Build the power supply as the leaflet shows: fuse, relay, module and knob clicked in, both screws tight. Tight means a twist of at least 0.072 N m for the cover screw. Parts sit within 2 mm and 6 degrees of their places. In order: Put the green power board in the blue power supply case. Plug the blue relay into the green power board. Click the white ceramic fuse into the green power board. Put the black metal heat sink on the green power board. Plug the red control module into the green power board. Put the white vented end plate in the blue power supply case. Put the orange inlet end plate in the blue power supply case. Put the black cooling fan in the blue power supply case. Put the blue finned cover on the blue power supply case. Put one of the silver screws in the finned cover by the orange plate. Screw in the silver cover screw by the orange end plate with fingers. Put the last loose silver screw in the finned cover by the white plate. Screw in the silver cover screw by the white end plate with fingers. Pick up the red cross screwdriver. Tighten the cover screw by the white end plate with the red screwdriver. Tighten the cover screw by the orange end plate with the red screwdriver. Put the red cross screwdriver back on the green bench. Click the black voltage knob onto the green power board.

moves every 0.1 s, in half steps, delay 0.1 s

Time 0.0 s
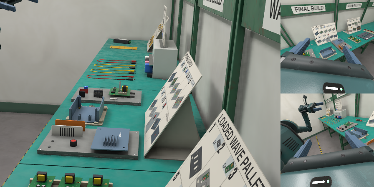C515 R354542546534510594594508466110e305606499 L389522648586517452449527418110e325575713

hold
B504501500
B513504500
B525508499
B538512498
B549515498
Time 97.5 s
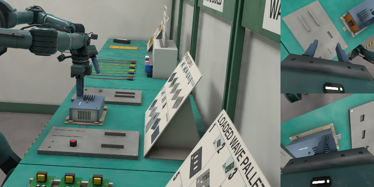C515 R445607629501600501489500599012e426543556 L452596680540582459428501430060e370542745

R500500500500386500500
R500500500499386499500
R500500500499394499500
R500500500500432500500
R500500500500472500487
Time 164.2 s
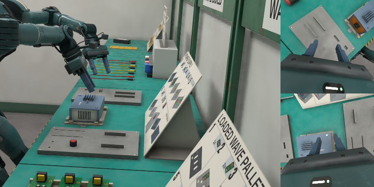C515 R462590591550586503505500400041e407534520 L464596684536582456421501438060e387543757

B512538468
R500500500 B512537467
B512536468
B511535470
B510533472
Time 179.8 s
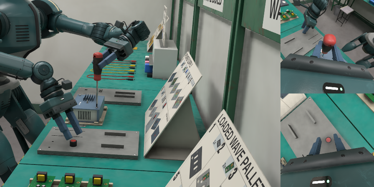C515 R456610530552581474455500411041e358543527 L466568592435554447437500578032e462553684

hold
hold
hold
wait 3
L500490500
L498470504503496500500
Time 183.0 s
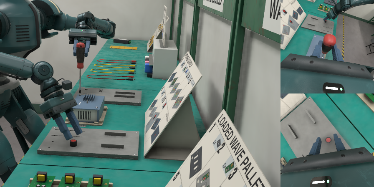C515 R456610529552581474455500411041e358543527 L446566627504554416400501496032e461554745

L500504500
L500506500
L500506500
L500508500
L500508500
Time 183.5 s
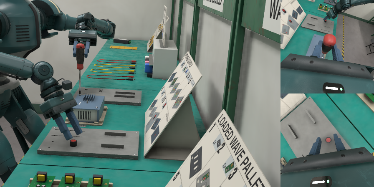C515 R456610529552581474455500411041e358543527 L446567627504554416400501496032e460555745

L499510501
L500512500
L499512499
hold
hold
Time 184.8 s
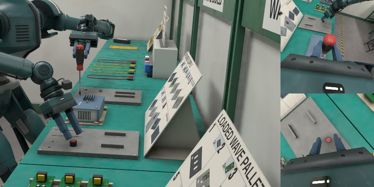C515 R456610530552581474455500411041e358543527 L446568628496552415400502505032e460555747

L499518499504550502500
L499518499506552500500
L497518500504552499500
L499516501503552500500
L499514501503552500500
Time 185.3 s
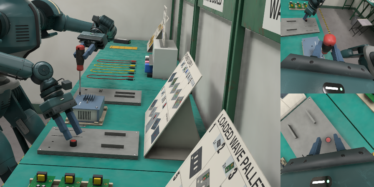C515 R456610530552581474455500411041e358543527 L446568628456552427414500552032e462559740

L497514500503554497500
L496514501503554497500
L497514503501554499500
L497514503501554499500
L497514503501552499500
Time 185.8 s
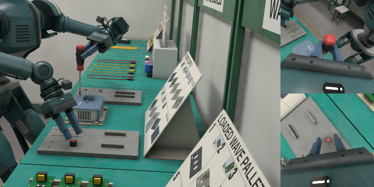C515 R456610530552581474455500411041e358543527 L445568628430553451443500582032e465560726

L497514503500550497500
L497514503500546497500
L499514501501536499500
L499514501501524499500
hold
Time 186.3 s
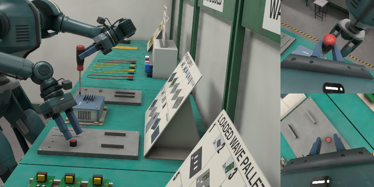C515 R456610529552581474455500411041e358543527 L445568628417553480476499597032e467558708

L499514501500504497500
L500514500500490497500
L500512500501480499500
L500512500501482499500
hold
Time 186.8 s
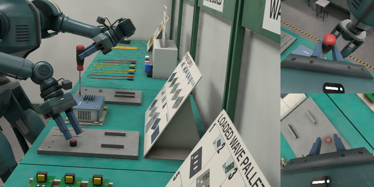C515 R456610530552581474455500411041e358543527 L444568628419553474469500595032e467559711

hold
hold
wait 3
L500490500
L503468503503494497500
L513444518505474490500
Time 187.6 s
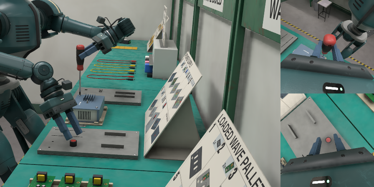C515 R456610529552581474455500411041e358543527 L445567628420553472467500594032e467559713

L524438535506452483500
L533454546509438481500
L536474546514432482500e483454615
L536490543516432485500
L538498542518432487500
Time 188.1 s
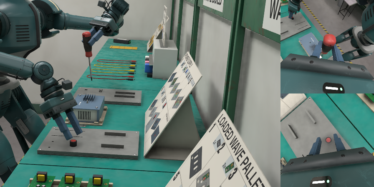C515 R456610529552581474455500411041e358543527 L452556638449567446427500568032e466548733

L539504540520432487500
L539508540522432488500
L539510537523432493500
L541512536523432495500
L545514535523432498500
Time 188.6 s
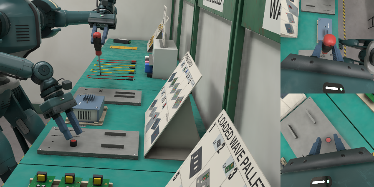C515 R456610529552581474455500411041e358543527 L462557649492581442401500513032e459539750

L545516535523432501500
L544518533524430505500
L544518531525430507500
L547520528522430510500e510474472
L547522528519432512500e508478476
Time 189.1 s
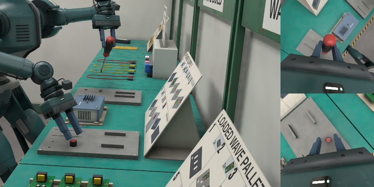C515 R456610529552581474455500411041e358543527 L473562657519592465412500453032e459532750

L548524526518432514500
L548524526518432516500
L548526524516432518500
L550528522512432519500
L550530519509432522500
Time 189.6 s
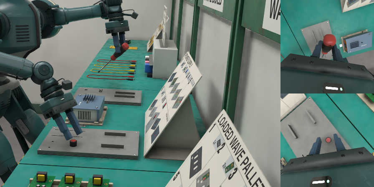C515 R456610529552581474455500411041e358544527 L485568664518598491455500410032e462529742

L551530518506432522500
L553532517503432521500
L553532517502432523500
L554536515497432524500
L556536514495432521500
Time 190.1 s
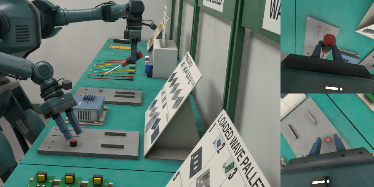C515 R456610529552581474455500411041e358544527 L499576670499600500516500401032e465532736

L556538511492432521500
L558540510489432521500
L559542509486432518500
L559546509485432516500
L559550506482432513500
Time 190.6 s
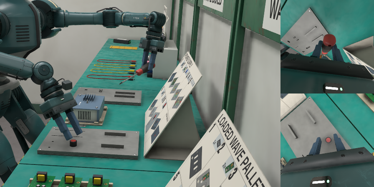C515 R456610529552581474455500411041e358544527 L514587673485598485571500430032e467539732

L561554504481432512500
L561562502477432510500
L561570502477434507500
L555582501480442505500
L543586499484456501500
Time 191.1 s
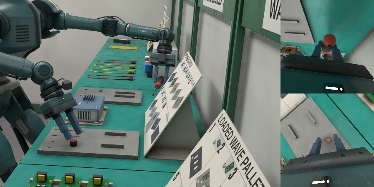C515 R456610530552581474455500411041e358544527 L530604675493591459599500483032e466549731

L524570497492474500500
L510546499496490498500
L500528497
L497522497500502500500
L497516497
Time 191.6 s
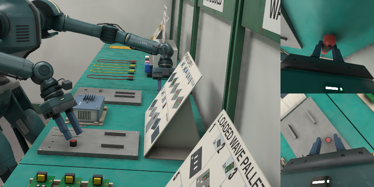C515 R456610529552581474455500411041e358544527 L534618674500589453600500500032e465558729

L499510499
L500506500
L500504500
L500504500
L500504500500498500515
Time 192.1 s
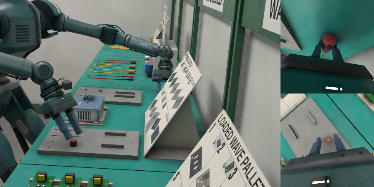C515 R456610529552581474455500411041e358543527 L534620674500588453600500499032e465559727

L500504500500498500511
hold
hold
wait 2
R500510500500500500490 L500476500
R497518500 L496450501
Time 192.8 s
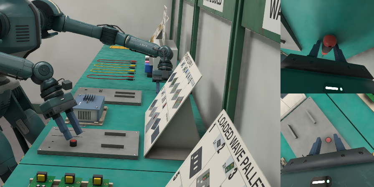C515 R456610529552581474455500411041e358544527 L534621674500588453600500500043e465559728

R497524500 L477416502
R500522500 L455400503e489446572
R500516500 L432406505e477448585
R499510501 L420432505e472470576
R500504500 L438474503e476488554
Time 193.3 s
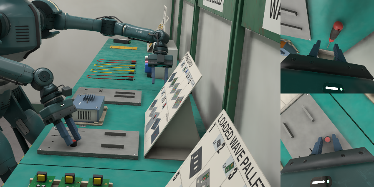C515 R456616529552581474455500411031e359545527 L526601675501589453600499500043e463549742

R500504500500500500468 L466508501e487504525
L486516499e497510506
Le499502501
R500500500
L500502500
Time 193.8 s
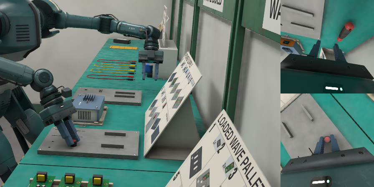C515 R456616530552581474455500411021e359545527 L517599675500588453600500500043e459548749

hold
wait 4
R503500500
hold
R500500500
hold
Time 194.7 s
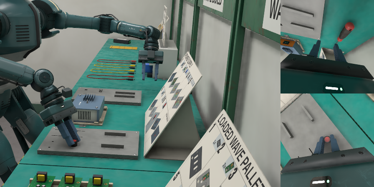C515 R456616529552581474455500411021e359545527 L517599675500588453600500500043e460548749

R500496503
R501484516500494500500
R501470534500486500500
R502460574500472500500
R504458612500458500500
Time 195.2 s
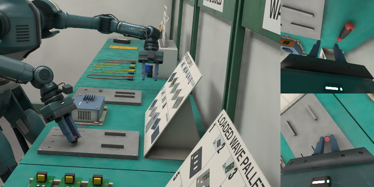C515 R456612534554581478461500408021e358544527 L517599675500588453600500500043e460548749

R505460633500448500500e513486499
R504464639501446501500e524484500
R503468640501446501500e535488503
R504472642500446500500e547492504
R504476642500446500500e558490510
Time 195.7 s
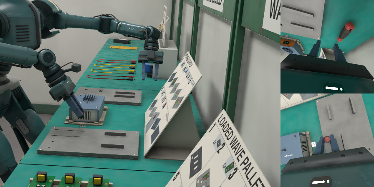C515 R456603566558582501501500400021e362541527 L517599675500588453600500500043e460548749

R504480639500446500500e569488513
R503484632503448500500e571490516 Le500502500
R504490618503454500500e571492522
R501500585501468499500
R502508550500480500500
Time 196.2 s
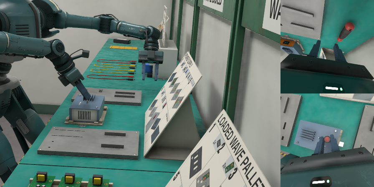C515 R457598600551582526546500411021e379539531 L517599675500588453600500500043e459548749

R500508521
hold
hold
hold
R500500500
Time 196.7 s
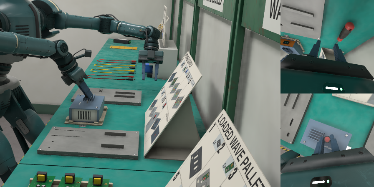C515 R457600607549582531554500416021e384539533 L517599675500588453600500500043e459549749

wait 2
R499508499
R497514497499500501500
R499518499
R500516500
R500516500
R499514499
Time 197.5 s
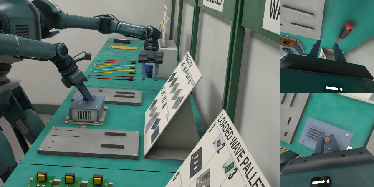C515 R456603607548582530554499416021e385541533 L517599675500588453600500500043e459549749

R500514500
R500512500
R500512500
hold
hold
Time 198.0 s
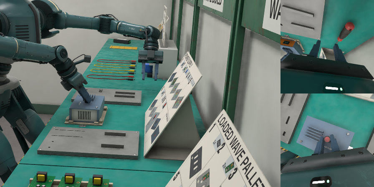C515 R456605607549582531554499416021e384542533 L517599675500588453600500500043e459549749

R500506500
R500502500499500501514
R500500500499498501505
hold
R500498500500500500500
hold
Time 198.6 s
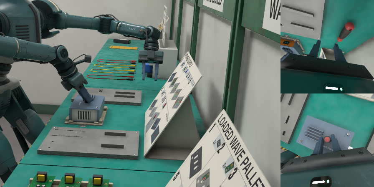C515 R456605607548582530554499416026e385542533 L517599675500588453600500500043e459549749

R500500500
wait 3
R499476499
R500450492500500500534
R500422462e462458488
R499412433e437456481
